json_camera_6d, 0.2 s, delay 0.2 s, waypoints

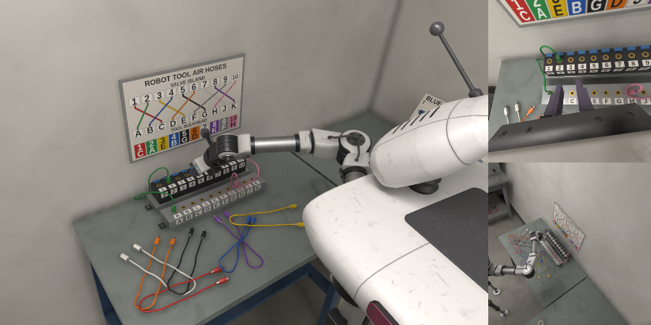R -160 28 1339, -50 33 80, 70 -40 60, 24. Base. Camera 1025, 6 -80 -60
{"arm": {"position": [-0.160, 0.028, 1.339], "rotation": [-0.514, -0.857, 0.029, 0.696, -0.397, 0.599], "gripper": 0.024}, "base": [0.000, 0.000, 0.000]}

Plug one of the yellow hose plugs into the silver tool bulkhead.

{"arm": {"position": [-0.096, 0.046, 1.346], "rotation": [-0.661, -0.744, 0.091, 0.599, -0.452, 0.661], "gripper": 0.024}, "base": [0.000, 0.000, 0.000]}
